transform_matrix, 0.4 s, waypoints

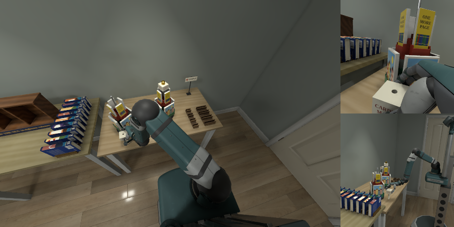R 487 439 113, 12 66 -74, 95 14 28, 55, tips 15 10 124, 21 81 125, 4 79 125. Base. Head -9 50. Camera 16 162 873, 63 -10 -77, -16 -99 0
matrix: -0.290 0.950 0.117 0.487 0.740 0.144 0.657 0.439 0.608 0.277 -0.744 0.113; gripper: 0.055; thumb: 0.015 0.010 0.124; index: 0.021 0.081 0.125; middle: 0.004 0.079 0.125
base: 0.000 0.000 0.000
head: -0.158 0.878

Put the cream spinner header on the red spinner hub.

matrix: -0.303 0.947 0.106 0.479 0.734 0.161 0.659 0.446 0.607 0.278 -0.744 0.211; gripper: 0.040; thumb: 0.016 0.027 0.122; index: 0.021 0.071 0.124; middle: 0.004 0.072 0.123
head: -0.156 0.878
